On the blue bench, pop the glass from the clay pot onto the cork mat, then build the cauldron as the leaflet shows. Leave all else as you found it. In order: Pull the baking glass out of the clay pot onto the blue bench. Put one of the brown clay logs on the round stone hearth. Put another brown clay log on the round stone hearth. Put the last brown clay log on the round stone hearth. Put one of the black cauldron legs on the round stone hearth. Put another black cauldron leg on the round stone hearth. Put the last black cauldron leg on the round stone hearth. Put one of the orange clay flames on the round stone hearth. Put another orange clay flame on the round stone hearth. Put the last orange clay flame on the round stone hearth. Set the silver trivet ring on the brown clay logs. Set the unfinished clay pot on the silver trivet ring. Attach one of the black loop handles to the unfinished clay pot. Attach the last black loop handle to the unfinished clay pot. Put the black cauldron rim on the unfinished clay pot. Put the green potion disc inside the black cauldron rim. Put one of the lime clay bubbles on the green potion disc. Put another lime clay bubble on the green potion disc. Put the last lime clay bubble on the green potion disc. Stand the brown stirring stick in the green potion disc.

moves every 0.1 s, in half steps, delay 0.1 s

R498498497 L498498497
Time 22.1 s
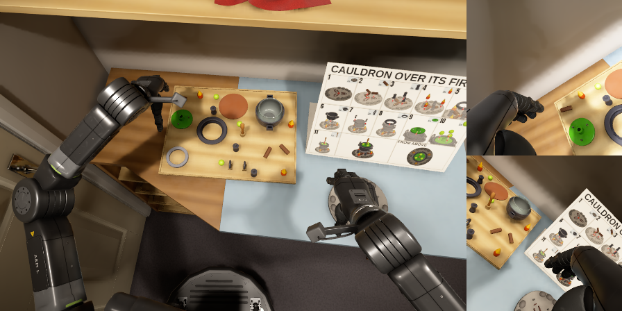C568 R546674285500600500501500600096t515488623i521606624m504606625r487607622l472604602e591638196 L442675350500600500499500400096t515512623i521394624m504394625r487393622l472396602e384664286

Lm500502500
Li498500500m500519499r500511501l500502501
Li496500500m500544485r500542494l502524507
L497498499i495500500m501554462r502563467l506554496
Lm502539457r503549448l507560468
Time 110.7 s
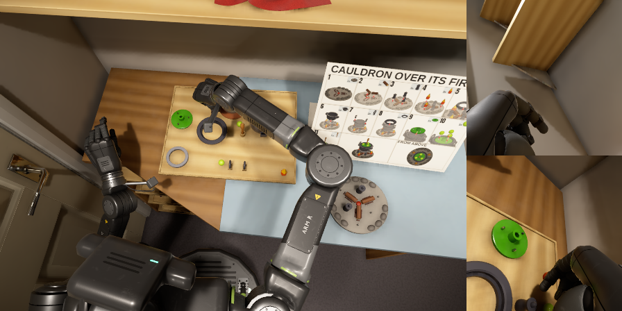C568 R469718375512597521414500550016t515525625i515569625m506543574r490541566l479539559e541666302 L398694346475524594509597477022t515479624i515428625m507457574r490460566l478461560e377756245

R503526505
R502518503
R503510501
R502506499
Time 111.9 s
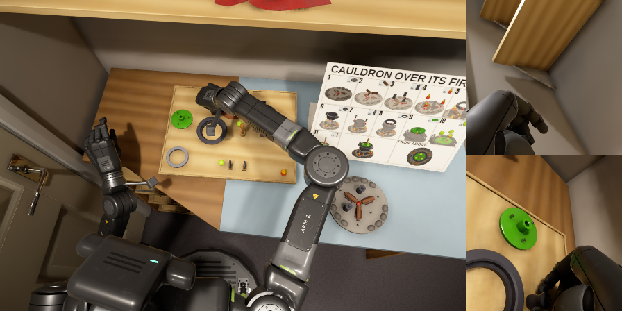C568 R470725377512597521414500550006t515532625i515562626m506543574r490541566l479539559e541669303 L398694346475524594509597477022t515479624i515428625m507457574r490460566l478461560e377756245

Rt500505500i501494500
Rt501504498i501495498
Rt501510496i502490496m500500498r500500498l500500498
Rt502515494i503486494m500500497r500500497l501500497
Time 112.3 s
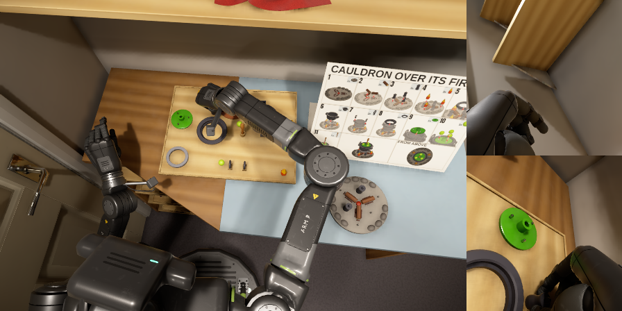C568 R470724377512597521414500550003t515534624i516559625m506543574r490541565l478539559e541669303 L398694346475524594509597477022t515479624i515428625m507457574r490460566l478461560e377756245

Ri502487495m500500497r500500497
Rm500500497r500500497l501501497
Ri501486495m500500497r500500497
Rm500500497l500500498
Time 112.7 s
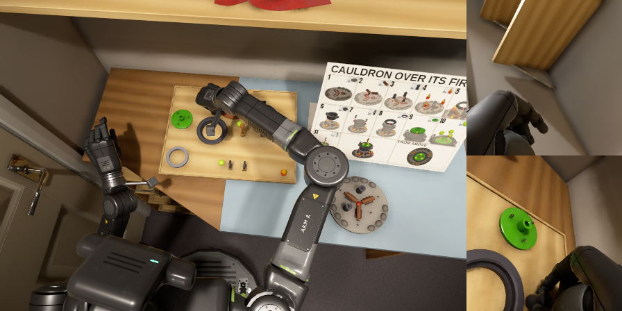C568 R470725377512597521414500550002t515535624i516559625m506544570r490541561l479540555e541669303 L398694346475524594509597477022t515479624i515428625m507457574r490460566l478461560e377756245

Rm500500497r500500497l500500498
R499496498
R499488498m500500497r500501497l500501498
R499474498
R502444496502506499500m500500497l500501498e500466496
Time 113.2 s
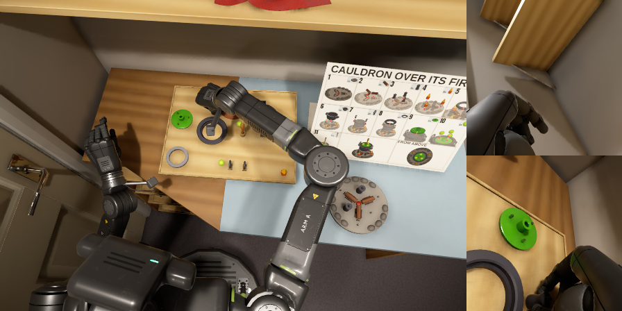C568 R469723377512597521414500550002t515535624i516559625m506544566r490541558l478540552e541668303 L398694346475524594509597477022t515479624i515428625m507457574r490460566l478461560e377756245

R506418494500512500500m500501498r500501499l500501499e501448490
R515400487500516500500
R532404475500520500500
R554436457500522500500m500501499r499501499
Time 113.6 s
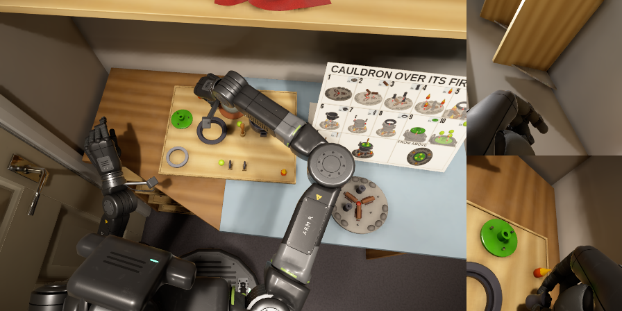C568 R472706375514597520419500558002t515535624i516559625m506545563r490542557l478541551e544657299 L398694346475524594509597477022t515479624i515428625m507457574r490460566l478461560e377756245

R576472444500524500500
R586498437500526500500e575488443
R588508436500526500500e575494438
R588512436499526498500e570500437
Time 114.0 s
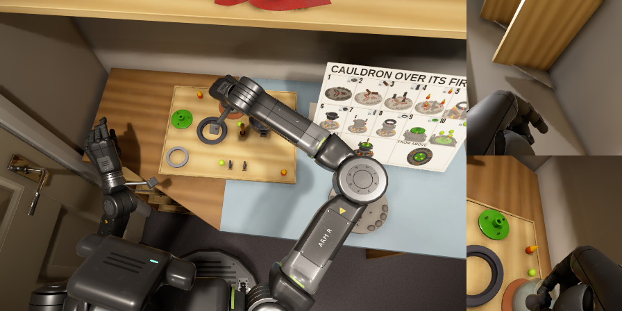C568 R488701363517597518431499572003t515535624i516559625m507546563r490543556l478541551e560654287 L399694346475524594509597477022t515479624i515428625m507457574r490460566l478461560e377756245

R588514436497528499500e566506434
R585514435497528499500
R585514435499528498500
R586512437499530498500
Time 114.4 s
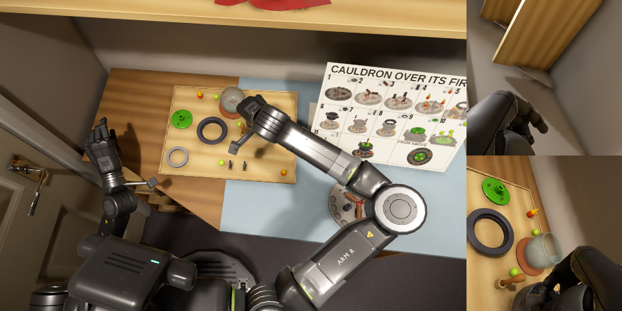C568 R504704351520597514444499583003t515535624i516559625m507546563r490543556l478541551e570656276 L399694346475524594509597477022t515479624i515428625m507457574r490460566l478461560e377756245

R586512437499530498500
R588512436499532498500
R588512436500530500500
R588514436498530501500
